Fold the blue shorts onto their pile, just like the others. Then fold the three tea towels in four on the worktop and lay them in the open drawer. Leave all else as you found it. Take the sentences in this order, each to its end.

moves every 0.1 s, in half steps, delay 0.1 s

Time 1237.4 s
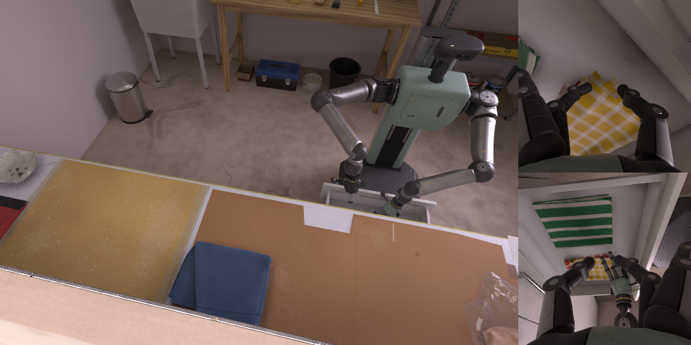C553 R615829462517598496522501598028t500476645i523602630m500522647r477603629e572736530 L671881466491599507591505541038t500528645i523398630m500473647r477398630e744776463

L501512498
L501512498500502500500
L501510498
L502508499
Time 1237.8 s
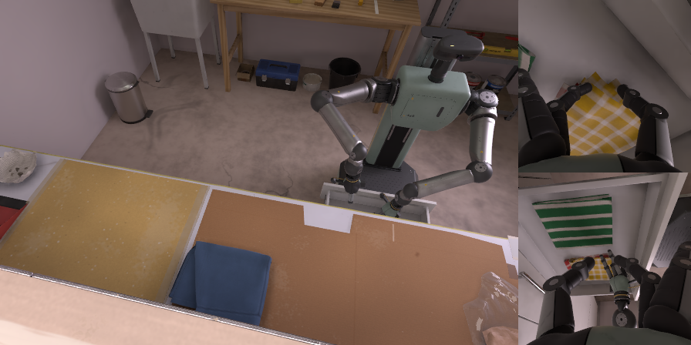C553 R615829462517598496522501598028t500476645i523602630m500522647r477603629e572736530 L670884465491599508591505540038t500528645i523398630m500473647r477398630e742778464

L502504499
hold
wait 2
Lt500496499m500503500
Lt500492499m500507500
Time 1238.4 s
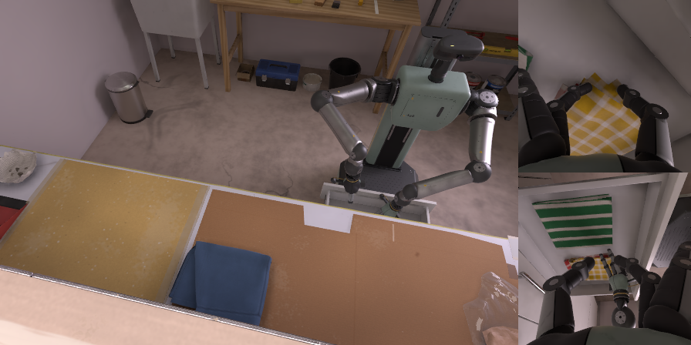C553 R615829462517598496522501598028t500476645i523602630m500522647r477603629e572736530 L670885465491599508591505540037t500528645i523398630m500474646r477398630e742778464

Lt500489500m500510500
Lt500496499m500506499
Lt500487496i500502502m500520493r500502502
Lt500479491i500505505m500531485r500505505
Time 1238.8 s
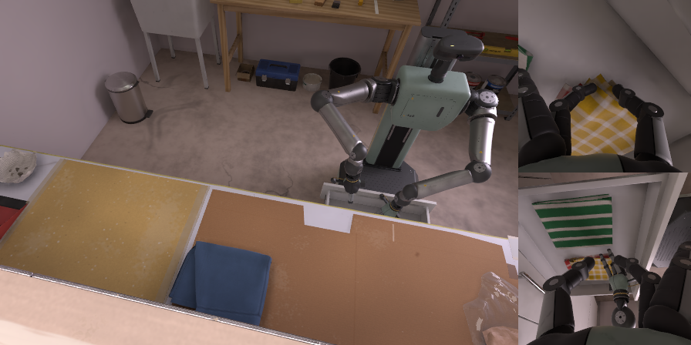C553 R615829462517598496522501598028t500476645i523602630m500522647r477603629e572736530 L670885464491599508591505540021t500520644i523398630m500481646r477398630e742778464

Lt500478490i500508506m500531483r500508507
Lt500483493i500507506m500519490
Lt500489496i500506505m500512495r500506505
Lt500507504i500492494m500487507r500494495
